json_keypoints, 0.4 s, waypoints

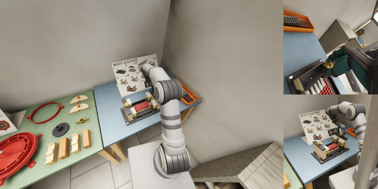R 465 -74 142, 2 -1 -100, -83 -55 -1, 22, tips 14 21 105, 21 54 105, 5 56 106. Base. Camera 19 139 658, 66 -16 -74, -23 -97 0
{"arm": {"points": [462.5, -72.5, 261.6, 482.3, -62.4, 141.8, 447.3, -85.7, 141.5], "thumb": [14.0, 20.6, 104.8], "index": [20.6, 54.2, 105.1], "middle": [4.7, 56.5, 105.6]}, "base": [0.0, 0.0, 0.000]}

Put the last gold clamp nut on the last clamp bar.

{"arm": {"points": [464.1, -69.3, 260.4, 486.4, -73.0, 140.3, 440.3, -69.0, 140.5], "thumb": [14.0, 18.1, 105.0], "index": [21.0, 56.9, 105.4], "middle": [4.8, 57.7, 105.6]}, "base": [0.0, 0.3, 0.001]}
